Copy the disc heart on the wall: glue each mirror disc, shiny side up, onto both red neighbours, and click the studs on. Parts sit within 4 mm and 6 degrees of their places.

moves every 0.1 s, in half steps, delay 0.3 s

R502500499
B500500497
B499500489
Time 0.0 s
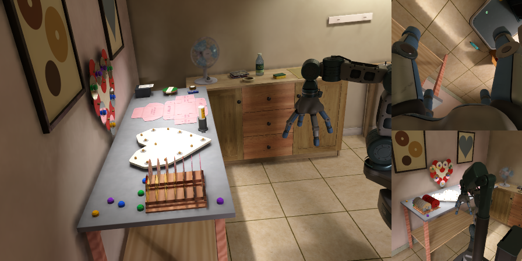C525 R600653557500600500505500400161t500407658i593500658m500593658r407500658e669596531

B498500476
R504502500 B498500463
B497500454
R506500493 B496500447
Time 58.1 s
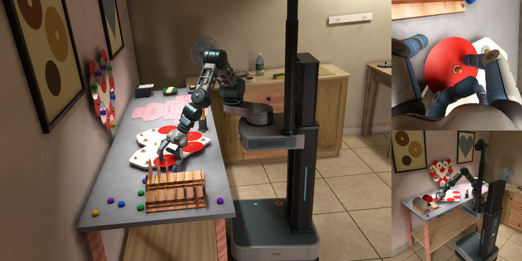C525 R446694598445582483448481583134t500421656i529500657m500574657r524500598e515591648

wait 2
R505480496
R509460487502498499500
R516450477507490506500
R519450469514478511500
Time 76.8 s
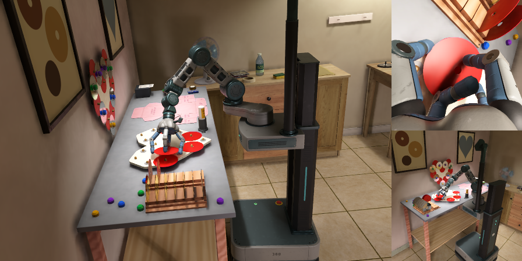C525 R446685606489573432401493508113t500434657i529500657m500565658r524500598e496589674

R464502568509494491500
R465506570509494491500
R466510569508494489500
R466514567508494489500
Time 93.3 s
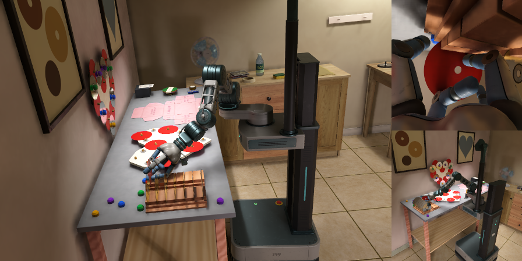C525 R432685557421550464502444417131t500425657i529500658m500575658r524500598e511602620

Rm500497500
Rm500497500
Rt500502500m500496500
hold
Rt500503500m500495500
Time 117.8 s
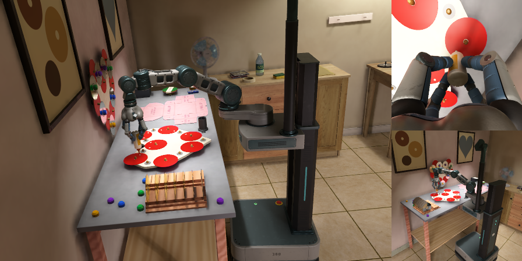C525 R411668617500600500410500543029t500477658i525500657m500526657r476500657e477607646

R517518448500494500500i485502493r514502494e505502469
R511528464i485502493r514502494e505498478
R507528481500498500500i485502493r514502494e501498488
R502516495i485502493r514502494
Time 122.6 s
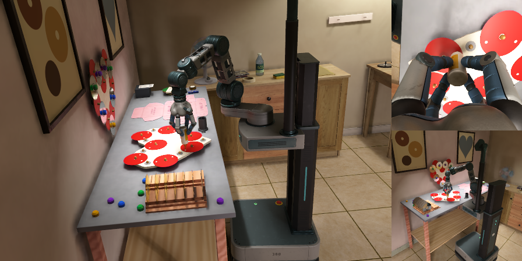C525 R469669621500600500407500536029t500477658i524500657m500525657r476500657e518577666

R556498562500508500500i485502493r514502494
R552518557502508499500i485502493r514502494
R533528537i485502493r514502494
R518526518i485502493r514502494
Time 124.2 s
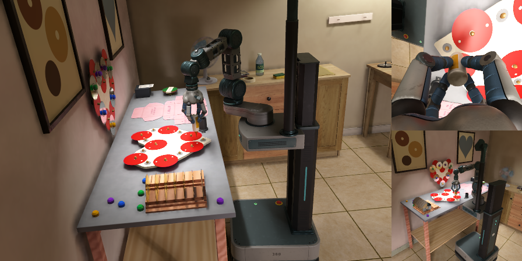C525 R484663646500600500412500548029t500477658i524500657m500525657r476500657e537574686

R499518507i485502493m499483492r514502494
Ri485501493m499483492r514501494
Ri485501493m499483492r514501494
Ri485501493m499483492r514501494
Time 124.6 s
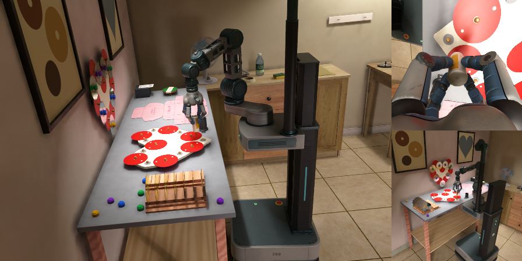C525 R483669652501600500414500552029t500477658i524500657m500525657r476500657e539574688

R502496499i485501493m499483492r514501494
R502484499500504500500i485501493m499483492r514501494
R500468504500508500500i485501493m499483492r514501494
R504454527498512501500i485501493m499483492r514501494
R511450552500516500500i485501493m499483492r514501494
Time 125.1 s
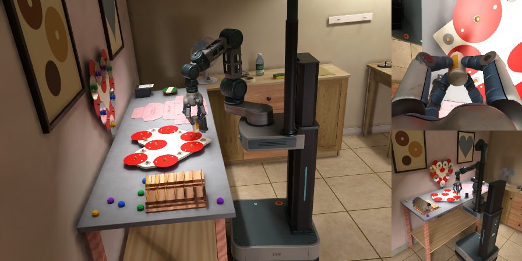C525 R483669652501600501414500552029t500477658i524500657m500525657r476500657e539574688

R518458580500520500500i485501493m499483492r514501494e552500539
R520470599500522500500i485501493m499483492r514501494
R523476609500522500500i485501493m499483492r514501494
R522482607502522499500i485501493m499483492r514501494
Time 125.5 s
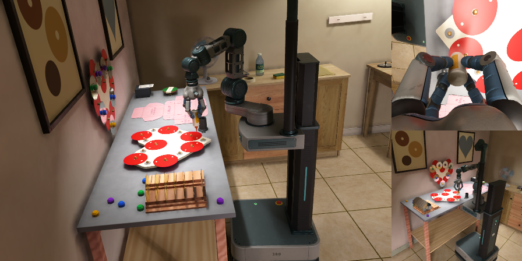C525 R484662656500600500418500557029t500477658i524500657m500525657r476500657e545574692

R520492597502520499500i485501493m499483492r514501494
R519502586502516499500i485501493m499483492r514501494
R513506565502512499500i485501493m499483492r514501494
R508506540500508500500i485501493m499483492r514501494
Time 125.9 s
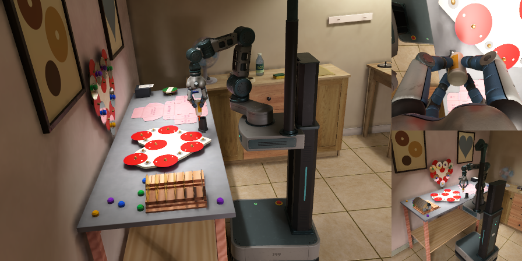C525 R489655680500600500430500571029t500477658i524500657m500525657r476500657e557575698

R502504519i485501493m499483492r514501494
R501500506502502499500i485501493m499483492r514501494
Ri485501493m499483492r514501494
Ri485501493m499483492r514501494
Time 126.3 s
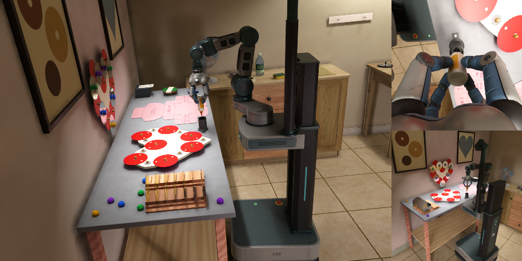C525 R492656694500600500437501577029t500477658i524500657m500525657r476500657e562575699

R502502499i485501493m499483492r514501494
R502518499i485501493m499483492r514501494
R500534500i485501493m499483492r514501494
R500546500i485501493m499483492r514501494
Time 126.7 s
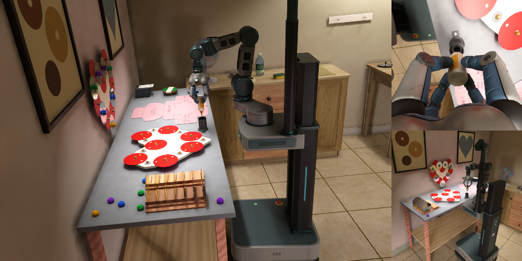C525 R492656695501600500437500578029t500477658i524500657m500525657r476500657e562575699

R500550500i485501493m499483492r514501494
R500544500499500503500i485501493m499483492r514501494
R500532500i485501493m499483492r514501494
R502524499i485501493m499483492r514501494
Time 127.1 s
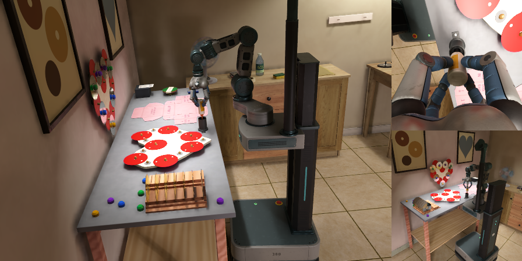C525 R492662695501600500437500578029t500477658i524500657m500525657r476500657e560575698

R500520500i485501493m499483493r514501494
R498512501i485501493m499483493r514501494
Ri485501493m498483492r514501494
Ri485501493m498483492r514501494
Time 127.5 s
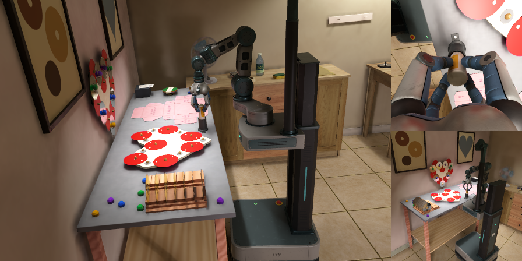C525 R493670695500600500437500578029t500477658i524500657m500525657r476500657e558574698

R500500500i485501493m498483492r514501494
Rt500508497i489501495m499487494r511501495
Rt500503499i496500498m500496498r504500498
Rt500499500i501500500m500501500r499500500
Rt500497500i503500500m500503500r497500500
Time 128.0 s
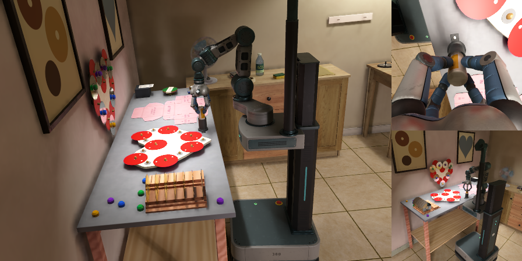C525 R493672695500600500437500578029t500477658i524500657m500525657r476500657e557574698

Rt500495500i505500500m500505500r495500500
Rt500490499i508500500m500508500r491500500
Rt500493499i505500500m500505500r495500500
Rm500502500
Rm500499500
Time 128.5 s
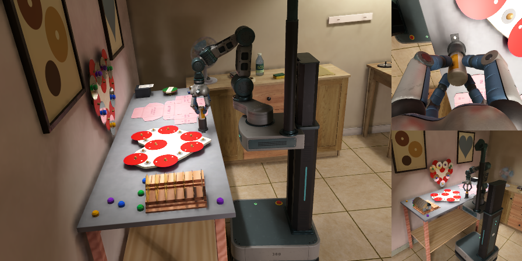C525 R493672695500600500437500578036t500474658i528500657m500529657r473500657e557574698

hold
R500498500
R500488500
R500474500
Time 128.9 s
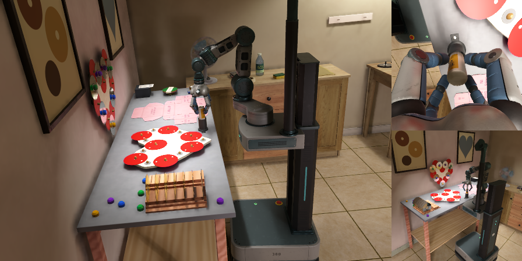C525 R493672695500600500437500578048t500467657i532500658m500533658r468500657e557574698

R500458500
R500450500
R500456500
R500470500
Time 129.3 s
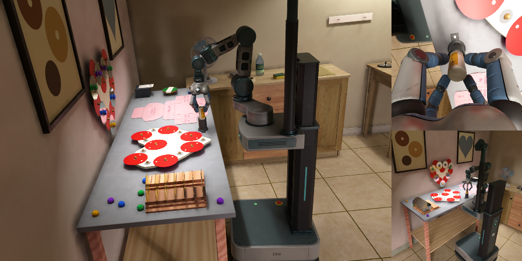C525 R493668695500600500437500578047t500467657i532500658m500532657r468500657e559574698

R499484498
hold
hold
hold
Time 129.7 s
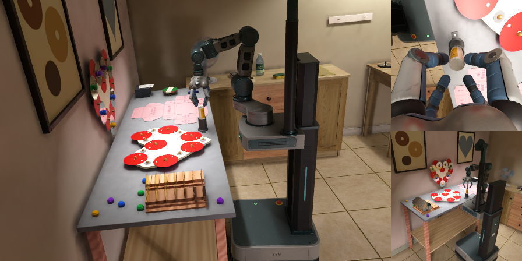C525 R492659695500600500437500578047t500467657i532500658m500532657r468500657e562575698

Rt500481502i496500500m500510501r506500501
Rt500474504m500515503r514500495
Rt500475503m500515503r514500495
Rt500478499m500515502r514500494
Rt500483497m500515501r513500493
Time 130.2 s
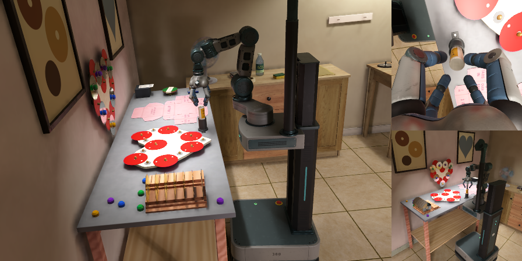C525 R492659695500600500437500578061t500457659i531500658m500537658r471500658e562575698

Rt500488497m500513500r513500493
Rm500512499r512500492
Rm500511498r512500492
Rm500510498r511500491
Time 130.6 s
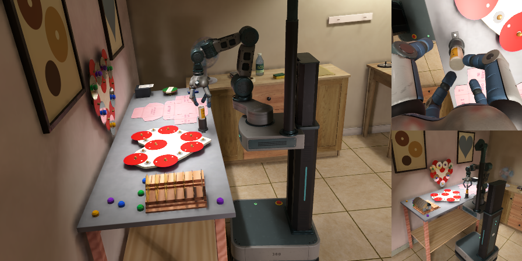C525 R492659695500600500437500578108t500429659i529500657m500555661r488500650e562575698

Rm500510498r511500491
Rm500508498r510500490
Rr510500490
R501500497500498500500r509500490
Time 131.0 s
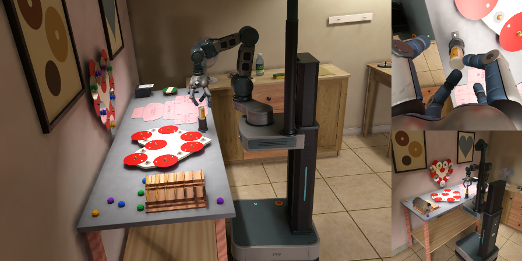C525 R492659695500600500437500578124t500425658i529500657m500568659r502500640e562575698

R500500482501492502500r509500489
R502502462501486506500r508500489
R505502431502476513500r507500489
R508502405502464519500r507500488e518510533
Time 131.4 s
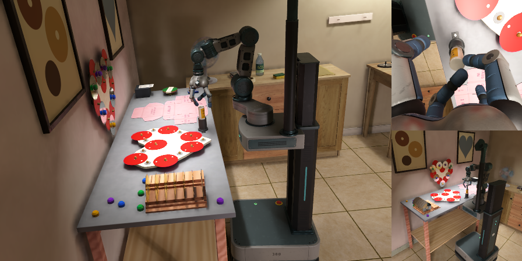C525 R493659694500600500436500577130t500425658i529500657m500574657r514500628e562575698

R508504386501458521500r505500490e502508546
R509504379500456522500r503500491e475504541
R509504374500454522500r501500493e454498529
R511506373502452523500r501500494e436496510
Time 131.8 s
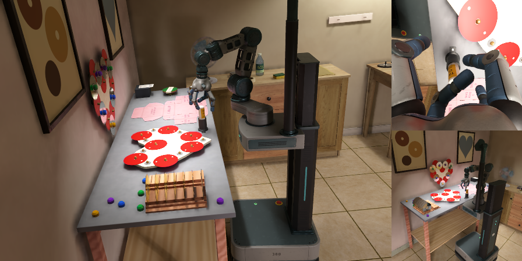C525 R493660681491600501425492565130t500425658i529500657m500575657r521500617e565576702

R510506371500452524500r500500494e427494491
R508506372500452524500r500500495
R509506374500452524500r500500495
R509508374502454523500r499500495
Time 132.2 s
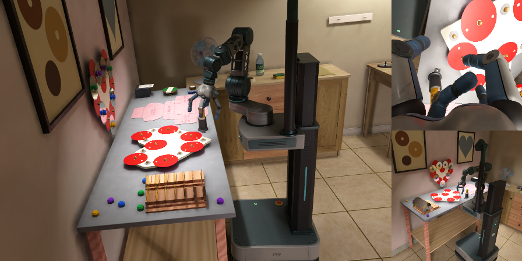C525 R494661655474597497410477537130t500425658i529500657m500575657r524500607e556576708

R509510374502456523500
R509510374508456525500
R509510374514458529500r500500499
R509514374517462532500e476504356
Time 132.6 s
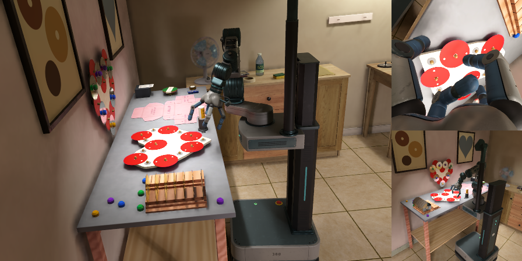C525 R496662624459590486409459500131t500425658i529500657m500575657r524500600e540575697

R509516374520464533500e490510348
R506516373520464533500
R507514375521464534500
R508516377521466534500
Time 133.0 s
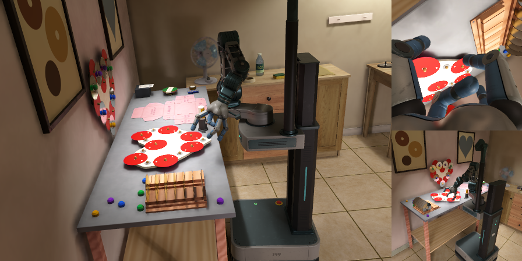C525 R498665597446582481424443469131t500425658i529500657m500575657r524500599e533575671

R507518375520466533500
R506520373520464533500
R505518376519464535500
R504520378518464533500
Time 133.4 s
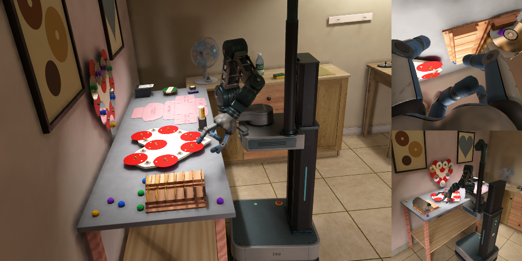C525 R499668569433571477450435442131t500425658i529500657m500575657r524500599e538579640

R500524387519468531500
R494526403518472529500
R492524431515480522500
R491520458510488515500
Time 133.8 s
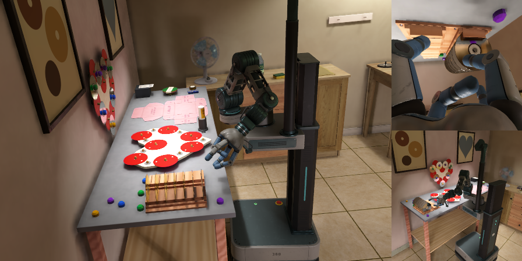C525 R500672543425558468484437424131t500425658i529500657m500575657r524500599e546589614

R491512482
hold
R497500499500500500500
hold
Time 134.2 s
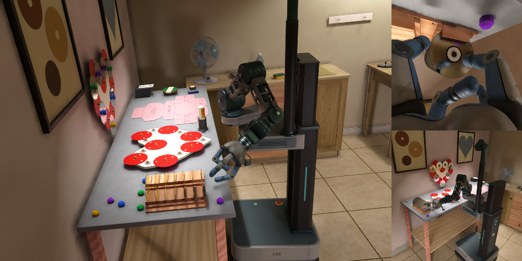C525 R500676530421550464502444417131t500425658i529500657m500575657r524500599e550598599

hold
hold
R499500503
R493506499
